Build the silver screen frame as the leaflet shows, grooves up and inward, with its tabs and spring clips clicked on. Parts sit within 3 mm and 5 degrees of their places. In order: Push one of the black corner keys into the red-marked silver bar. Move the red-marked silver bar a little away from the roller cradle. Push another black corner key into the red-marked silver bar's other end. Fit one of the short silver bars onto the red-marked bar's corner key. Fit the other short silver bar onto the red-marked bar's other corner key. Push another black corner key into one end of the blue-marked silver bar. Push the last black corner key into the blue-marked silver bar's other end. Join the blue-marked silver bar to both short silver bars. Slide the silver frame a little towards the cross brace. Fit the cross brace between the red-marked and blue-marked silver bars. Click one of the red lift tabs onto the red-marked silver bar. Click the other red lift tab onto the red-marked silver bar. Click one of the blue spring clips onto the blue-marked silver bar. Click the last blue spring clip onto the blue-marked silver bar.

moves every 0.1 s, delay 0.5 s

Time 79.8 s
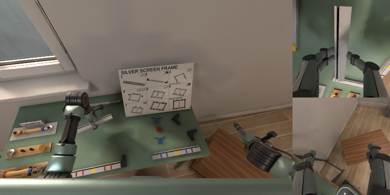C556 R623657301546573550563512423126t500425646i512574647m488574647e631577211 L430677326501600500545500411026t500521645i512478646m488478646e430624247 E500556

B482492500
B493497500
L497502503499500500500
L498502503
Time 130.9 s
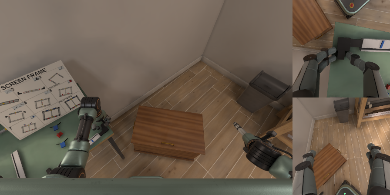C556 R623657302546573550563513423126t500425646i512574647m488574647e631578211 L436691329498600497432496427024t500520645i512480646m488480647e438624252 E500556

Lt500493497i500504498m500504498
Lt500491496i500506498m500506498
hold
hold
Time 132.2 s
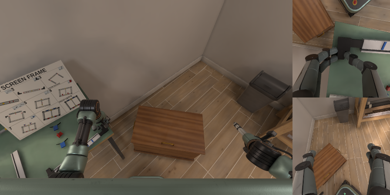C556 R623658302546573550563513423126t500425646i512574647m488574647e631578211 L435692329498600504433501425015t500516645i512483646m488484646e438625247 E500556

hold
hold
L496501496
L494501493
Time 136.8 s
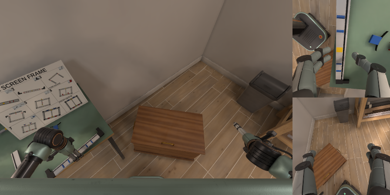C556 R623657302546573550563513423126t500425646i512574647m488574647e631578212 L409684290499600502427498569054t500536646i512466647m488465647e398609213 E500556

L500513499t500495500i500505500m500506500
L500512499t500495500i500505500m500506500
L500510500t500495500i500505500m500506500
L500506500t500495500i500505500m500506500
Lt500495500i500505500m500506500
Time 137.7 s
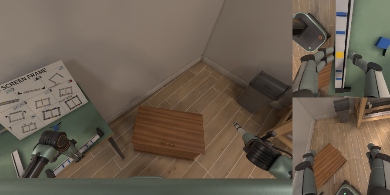C556 R623657302546573550563513423126t500425646i512574647m488574647e631578212 L409692290499600501427499569035t500527646i512474647m488474647e403612213 E500556

Lt500488495i500510496m500512497
Lt500484494i500513496m500515496
Lt500487495
Li500513496
hold
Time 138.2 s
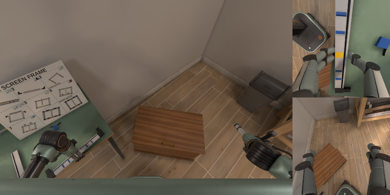C556 R623657302546573550563513423126t500425646i512574647m488574647e631578212 L409692290499600501427499569031t500523646i512477647m488474647e403613214 E500556

L498498501
L498493501
L498486499501497501500
L499479491500490500500
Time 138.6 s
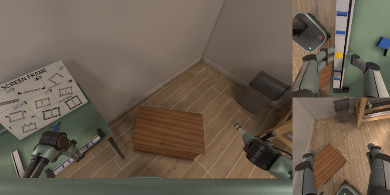C556 R623657302546573550563513423126t500425646i512574647m488574647e631578212 L409692290499600500427499569026t500520644i512478647m488476647e403613214 E500556

L500476484500483499500
L500477481500479499500
L500481480499478499500
L499485480499478499500
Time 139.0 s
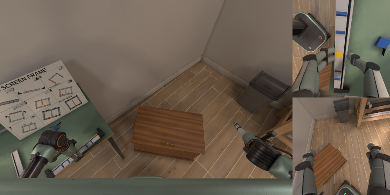C556 R623657302546573550563513423126t500425646i512574647m488574647e631578211 L409689290499600501426498568026t500521645i512478647m488478647e402611213 E500556

L500489483499481500500
L500493489499488500500
L500496495500494500500
hold
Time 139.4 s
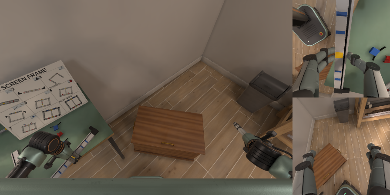C556 R623657302546573550563513423126t500425646i512574647m488574647e631578212 L409680283500600500410499544026t500521645i512478647m488478646e390601208 E500556

hold
hold
hold
L500500500
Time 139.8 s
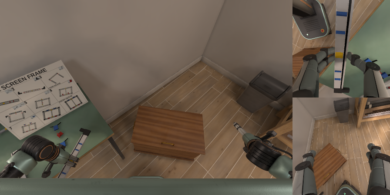C556 R623657302546573550563513423126t500425646i512574647m488574647e631578212 L409677278500600499403500526026t500521645i512478647m488478646e385594207 E500556

hold
hold
hold
B499505505
B497517516
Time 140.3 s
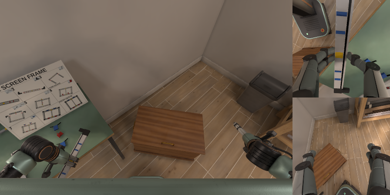C556 R623657302546573550563513423126t500425646i512574647m488574647e631578212 L409677278500600499403500525026t500521645i512478647m488478646e384593207 E500556

B493532530
B490545542
B488553549
B487555552
L500499499 B488552550
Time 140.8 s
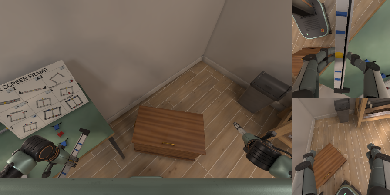C556 R622658302546573550563513423126t500425646i512574647m488574647e630578211 L409677278499600499403499525026t500521645i512478647m488478646e384594207 E500556

B490544543
B492533532
B495518518
B500507508
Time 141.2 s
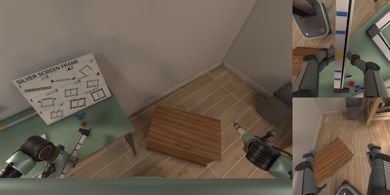C556 R623657302546573550563512423126t500425646i512574647m488574647e632579211 L409677277500600499403500525026t500521645i512478647m488478646e385593206 E500556

B507507506
B515517512
B523528519
B528537525
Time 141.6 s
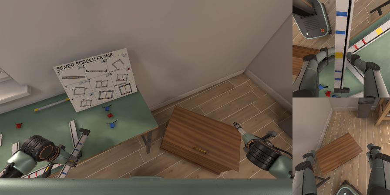C556 R624657302547573550563512423126t500425646i512574647m488574647e634578211 L411677278500600500403500525026t500521645i512478647m488478646e388594208 E500556

B533544530
B536550534
B538551535
B538552536
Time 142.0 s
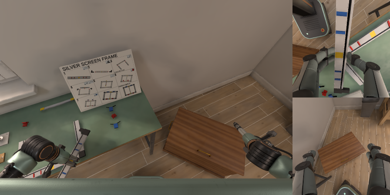C556 R621658303545573550563513424126t500425646i512574647m488574647e627578213 L408676279499600500403499525026t500521645i512478647m488478646e381594208 E500556

B537549535
B534545532
B529538527
B524532522
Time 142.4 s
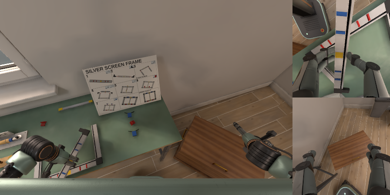C556 R623657302546573550563512423126t500425646i512574647m488574647e632578211 L410677278500600499403500525026t500521645i512478647m488478646e385594207 E500556

B516522516
B508511509
hold
hold
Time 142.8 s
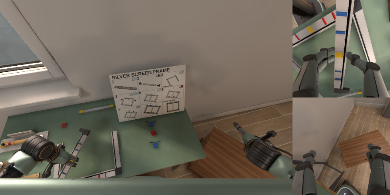C556 R623657302546573550563512423126t500425646i512574647m488574647e634578207 L410677277500600499403500525026t500521645i512478647m488478646e387594205 E500556

hold
hold
hold
hold
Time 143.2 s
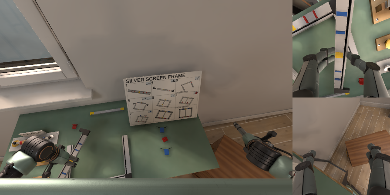C556 R624657301547573550563512423126t500425646i512574647m488574647e633578210 L410677277500600499403500525026t500521645i512478647m488478646e386593206 E500556

hold
hold
hold
hold
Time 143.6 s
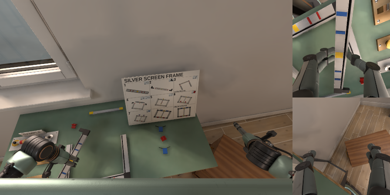C556 R623657302546573550563513423126t500425646i512574647m488574647e630578212 L409677278500600500403500525026t500521645i512478647m488478646e384594207 E500556

L502499504500494500500
L504498509500488500500
L506497514500481500500
L508497517500476500500
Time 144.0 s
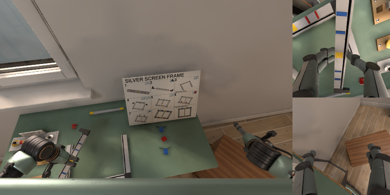C556 R623657302546573550563513423126t500425646i512574647m488574647e631578212 L409677278500600499403500525026t500521645i512478647m488478646e384594207 E500556

L510498518500474500500
L510498518500474500500
L509499519501473501500
L509499518501474501500
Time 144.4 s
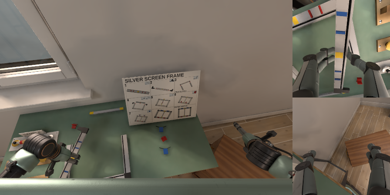C556 R623657302546573550563513423126t500425646i512574647m488574647e631578212 L411676281500600499400500509026t500521645i512478647m488478646e389599208 E500556

L509500518500474500500
L509501519500474500500
L509502519501474500500
L509502519501473500500
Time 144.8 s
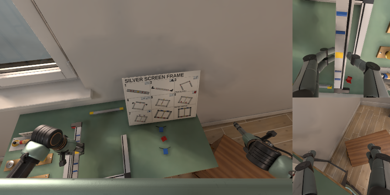C556 R623657302546573550563513423126t500425646i512574647m488574647e631578212 L414676289500600499403500474026t500521645i512478647m488478646e396607212 E500556

L509502518500473500500
L509503518500473500500
L509504518500474500500
L509505518501474500500
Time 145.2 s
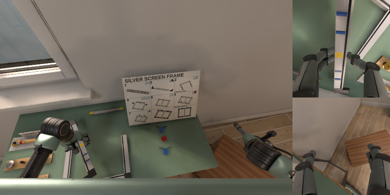C556 R623657302546573550563513423126t500425646i512574647m488574647e631578211 L419677298500600500424500435026t500521645i512478647m488478646e409617219 E500556

L509505518501474500500
L509506518500473500500
L509506518500473500500
L508508518501475500500
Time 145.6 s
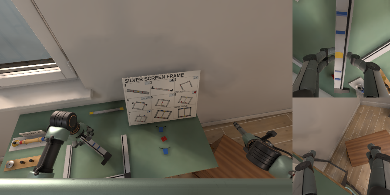C556 R623657302546573550563513423126t500425646i512574647m488574647e631578211 L423678306500600499456499410026t500521645i512478647m488478646e418622227 E500556

L508512516501478500500t500488497m500513496
L506516513500481500500
L503516506500489500500
L501513501501496500500
